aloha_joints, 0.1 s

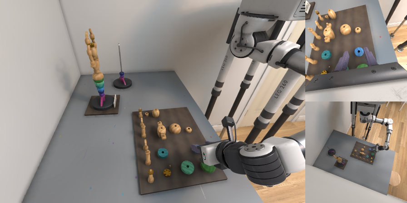R joints -95 88 105 102 49 82 102, 565 193 67, -12 -70 -70, -99 17 0, 46. Torso joints 678. Base. Camera 867 400 495, -35 -72 -60, -91 42 3
[-1.663, 1.528, 1.829, 1.777, 0.862, 1.424, 1.774, 0.42, 0.678, 0.000, 0.000, 0.000]

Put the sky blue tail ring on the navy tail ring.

[-1.667, 1.524, 1.832, 1.732, 0.868, 1.457, 1.811, 0.42, 0.678, 0.000, 0.000, 0.000]
